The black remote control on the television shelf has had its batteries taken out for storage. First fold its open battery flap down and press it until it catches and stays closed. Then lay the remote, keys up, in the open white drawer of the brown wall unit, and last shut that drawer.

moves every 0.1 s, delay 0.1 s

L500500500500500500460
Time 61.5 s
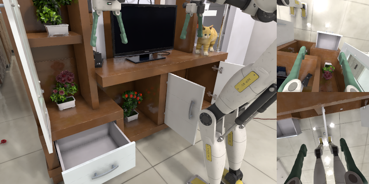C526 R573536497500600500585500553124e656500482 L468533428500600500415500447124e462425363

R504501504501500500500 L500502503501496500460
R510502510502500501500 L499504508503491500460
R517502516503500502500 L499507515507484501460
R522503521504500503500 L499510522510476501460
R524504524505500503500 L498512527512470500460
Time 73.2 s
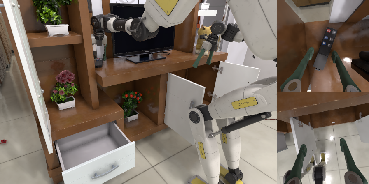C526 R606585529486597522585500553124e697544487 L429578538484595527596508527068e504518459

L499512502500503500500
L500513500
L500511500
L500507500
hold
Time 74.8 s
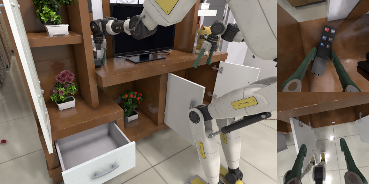C526 R606585529486597522585500553124e697544487 L429583538485595528597508524049e504517460

L505480491500499501500
L514482476499499503500
L522489464498500503500
L527494457497500503500
L528498453497499504500
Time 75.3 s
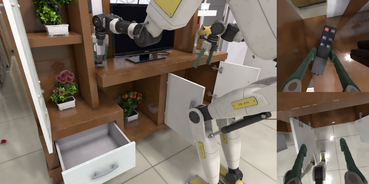C526 R606585529486597522585500553124e697544487 L435575526481594526596513525049e512531447

L529500452497499504500
L529500452497499503500
L529499452497500503500
L528499452497500502500
L526500451497501502500
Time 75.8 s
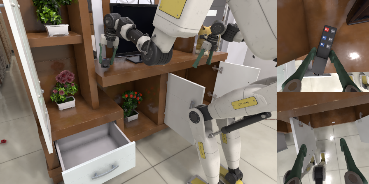C526 R606585529486597522585500553124e697544487 L451574500473594522594521525049e518543417

L524500450497502502500
L523499449496503501500e517505453
L521499448496504500500e524504458
L520500447496505499500e528503462
L518503447495505499500e528501464
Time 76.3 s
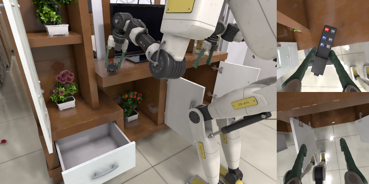C526 R606586529486597522585500553124e697544487 L463573473472594519595525519049e530546392

L514509447494506500500
L509519452493506501500
L501532459491505501500
L493543469490504502500
L487548480491503502500
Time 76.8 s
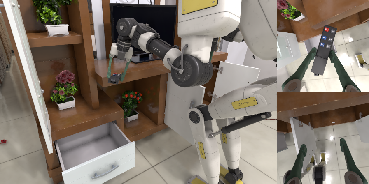C526 R606585529486597522585500553124e697544487 L468584448473596510596527505049e542545378

L485550488492503503500
L484551491492502503500
L483551492492502503500
L482550493493503502500
L483550494495503500500
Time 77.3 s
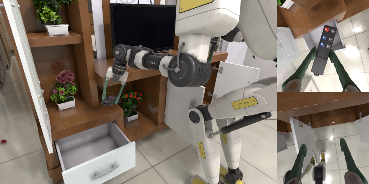C526 R606585529486597522585500553124e697544487 L459612441468595495595532496049e536544378

L485551496499503498500e508507528
L487549498503504495500e511507534
L490545500507504492500e510506538
L492541501510504491500e501504537
L494537502512504490500
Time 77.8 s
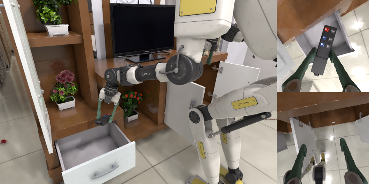C526 R606585529486597522585500553124e697544487 L451639440477597500597523490049e538548397

L495534504513505489500
L497529505512504488500
L497525504512504489500e460492520
L498521504511504490500e458489514
L499517504509503491500e456487507
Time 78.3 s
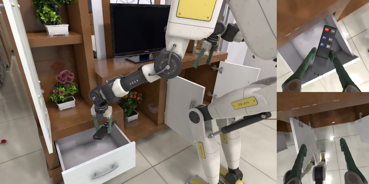C526 R606585529486597522585500553124e697544487 L449656442498597524599505485049e520544409

L499510502505501494500e469489502
L500503501502500498500
hold
L500500499
hold
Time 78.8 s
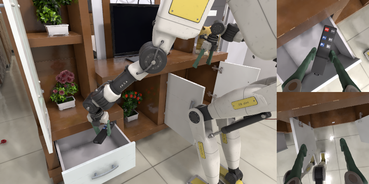C526 R606585529486597522585500553124e697544487 L449660443505595530599500484049e511542410

hold
R500502500 L500502499e501502501
R501507500e501505499 L501506499e502507503
R501512499e502511499 L501512499e503513505
R500517499e502516501 L501518499e503518506
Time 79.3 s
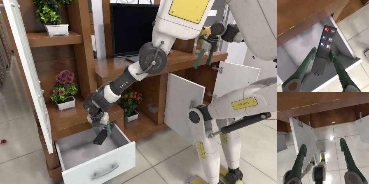C526 R606588529486597522585500553124e697546487 L449662442505595530599500484049e512544411

R500522500e502518502 L501523499e500520505
R500527500e503518502 L500526499e495519505
R500524500e502518502 L499523500499500500500e497519505
R500520500e501518502 L500520500e501521504
R500519500e501519503 L501520500e503522504
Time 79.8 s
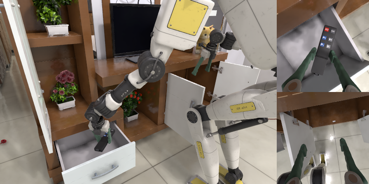C526 R606600529487597522585500553124e699556488 L449675442506595530599499484049e511555414

R500521500e501519504 L500520500e502522505
R500521500e501519504 L499521500e501522505
R500520500e501520504 L499519500e503523505
R500520500e501520504 L500519500e504524505
R500520500e501520504 L501520500e504524505
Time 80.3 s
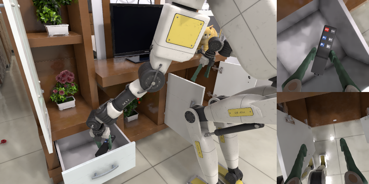C526 R606612528486597522585500553124e699567491 L449686442506595529599499484049e512567416

R500520500e501520505 L500521500e503523506
R500520500e501520505 L499520501e503524506
R500520500e501521505 L500520501e503524506
R500519500e501521505 L500518500e505525507
R500519500e501521506 L500518500e505525508
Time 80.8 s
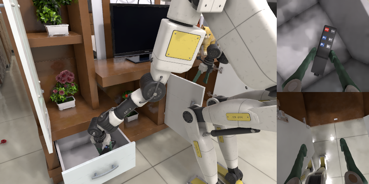C526 R606623529486597522585500553124e700578493 L449698442506595529599499484049e514580419

R500519501e501521506 L499519501e504524508
R499518501e500521505 L499518501e504524509
R499514500e499521504 L499514502501500500500e507525511
R500509500e499517503 L500509501e508520511
Re500508501 L500503501e505509508
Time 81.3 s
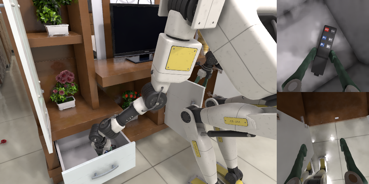C526 R606632529486597522585500553124e700589496 L449707442506595530599500483049e518593425

L500502501500500500500e500501503
hold
R500502500500500500500
hold
L501502499500500500519
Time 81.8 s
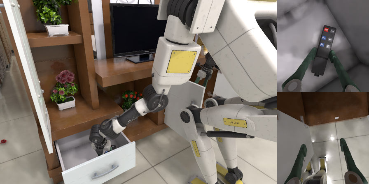C526 R606632529486597522585500553124e700589496 L449707443505595531599500483049e518594426

R500500500
hold
hold
L499500500
hold
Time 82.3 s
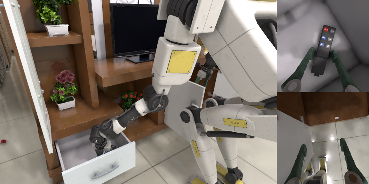C526 R606632529486597522585500553124e700589496 L449707443505595531599500483068e518594426

hold
Le499499505
Le498498511
Le498497514
Le497497513
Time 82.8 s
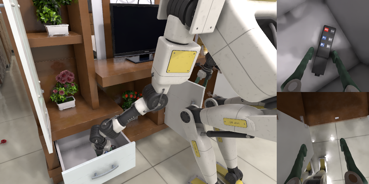C526 R606632529486597522585500553124e700589496 L449707443505595531599500483068e517593430

Le496497513
Le495497512
Le494496512
Le493496511
Le492496511
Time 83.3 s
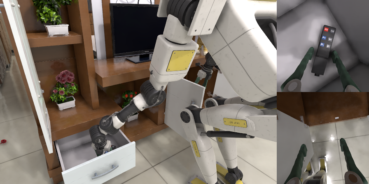C526 R606632529486597522585500553124e700589496 L449707443505595531599500483068e515591436

Le491495510
Le490494509
Le488494508
Le487494508
Le487494507
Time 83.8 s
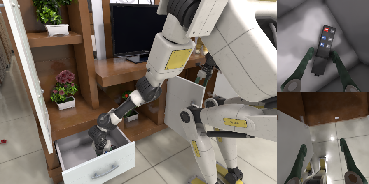C526 R606632529486597522585500553124e700589496 L449707443505595531599500483068e509587442

L500500499e486493506
Le485493505
Le485492505
L500500500499500499500e484492504
Le484492503
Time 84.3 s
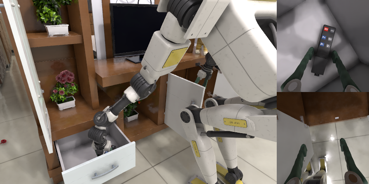C526 R606632529486597522585500553124e700589496 L449707442505595531599500484068e502583445

Le484492502
Le484491500
Le484491500
Le484491499
Le484491498
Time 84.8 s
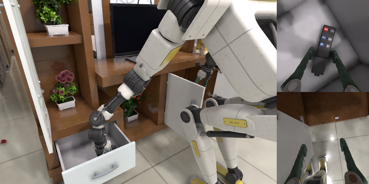C526 R606632529486597522585500553124e700589496 L449707443505595531599500484068e493579446

Le484491497
Le485492497
Le485492496
L500495500
L500485500
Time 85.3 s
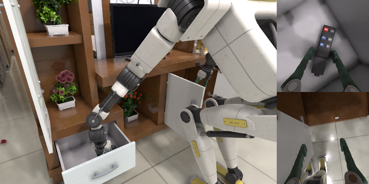C526 R606632529486597522585500553124e700589496 L449707443505595530599500484068e486574445

L500473499
L500461500
L500454498500498500500
L500451495500495500500e498481526
L500450490500491499500e493479520
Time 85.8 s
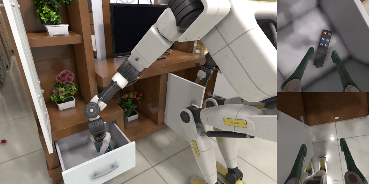C526 R606632529486597522585500553124e700589496 L449688442504595530599501486068e487566461

L500450486500488499500e488478515
L500452479500486499500e482477508
L500456472500484499500e473474499
L501465463500484498500e463471487
L503477454500484498500e456472472
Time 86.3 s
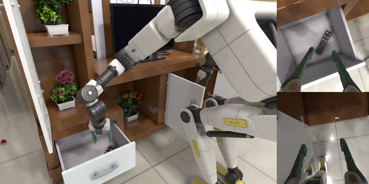C526 R606632529486597522585500553124e700589496 L449662430496595530599501511068e476553464

L504488448500485499500e456475459
L504496445500486499500e461481451
L504500446500486499500e473493451
L504504447499486499500e486505455
L503515456499487499500
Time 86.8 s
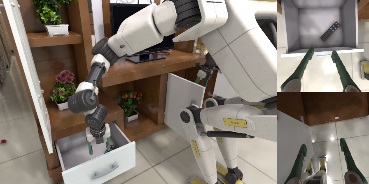C526 R606632529486597522585500553124e700589496 L451658402488595527592500539068e459546439

L501531471499490500500e508524476
L499539488499492500500e517530492
L496538501499494500500e522529506
L493527511499497500500e520522515
L489512518e515511521
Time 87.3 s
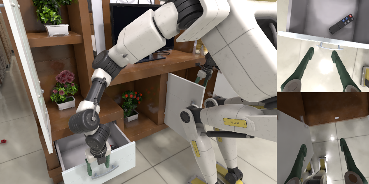C526 R606632529486597522585500553124e700589496 L450674393485596525585499553068e466560435

L485503524e513505526
L481500530e514503529
L478501537e517504531
L476501539e520505530
L476501540e516501527
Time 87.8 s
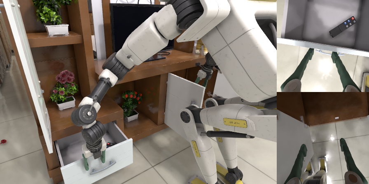C526 R606632529486597522585500553124e700589496 L441676407485596524585500553068e475562449

L475501541e507493523
L475500541e500488519
L475500541e497486516
L476500540
L476500540
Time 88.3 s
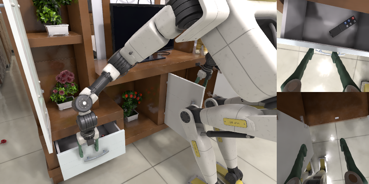C526 R606632529486597522585500553124e700589496 L428676428485596524585500553068e476557459

L478500537
L481499532
L485499524501500501500
L489499517
L492499513
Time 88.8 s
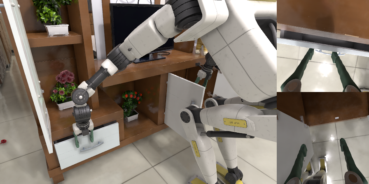C526 R606632529486597522585500553124e700589496 L418676444485596524585500553068e475554461

L493500512
L492500512
L493500511
L495500507
hold
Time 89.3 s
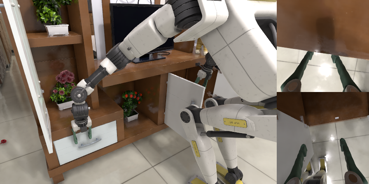C526 R606632529486597522585500553124e700589496 L414676450485596524585500553068e474553461

hold
L504495494
L510490484
L517486473e500496504
L521483467
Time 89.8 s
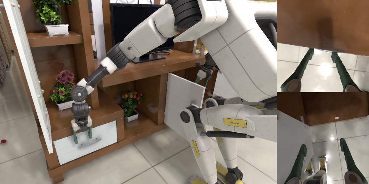C526 R606632529486597522585500553124e700589496 L417674445484596525585500553068e475551463

L522481465
L522482466
L517486473
L511491482
L506496492
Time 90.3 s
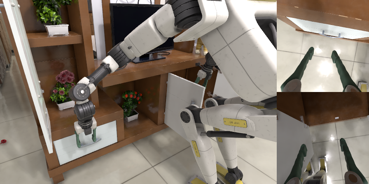C526 R606632529486597522585500553124e700589496 L428664428484596524585501553068e475552463

L502499497
hold
hold
hold
hold
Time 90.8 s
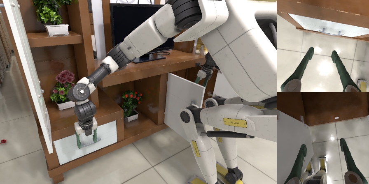C526 R606632529486597522585500553124e700589496 L429664427484596525585500553068e475553462

hold
hold
hold
hold
hold
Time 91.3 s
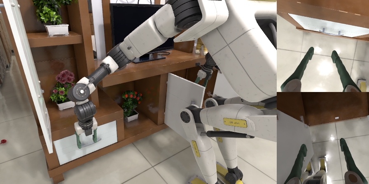C526 R606632529486597522585500553124e700589496 L429664427485596525585500553068e475553462

hold
hold
hold
hold
hold
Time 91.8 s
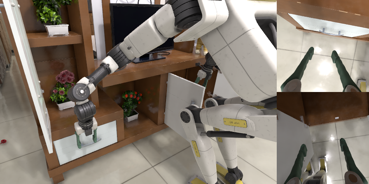C526 R606632529486597522585500553124e700589496 L429664427485596525585500553068e475553462

done
